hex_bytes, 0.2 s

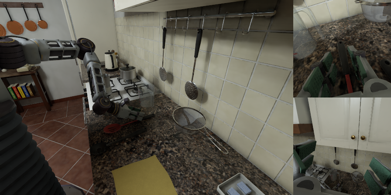R -342 -200 311, 69 7 72, 67 31 -67, 112. L -61 485 673, 75 53 39, 48 -2 -88, 38. Camera 535, -1 48 88, 100 3 0

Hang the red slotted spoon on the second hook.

8008008008008008000027D17FC829800800800B28
